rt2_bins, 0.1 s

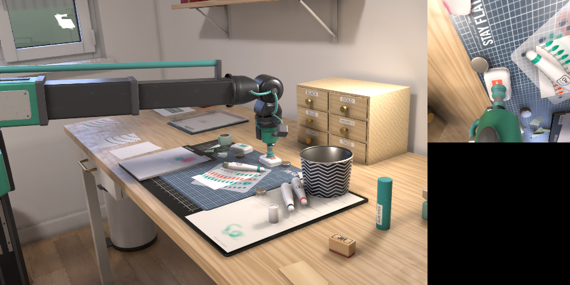R 239 838 15, 0 0 -100, -3 -100 0, 0. Camera 1117 198 415, -84 45 -30, 50 87 -8

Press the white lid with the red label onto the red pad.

0 128 128 129 129 128 128 255
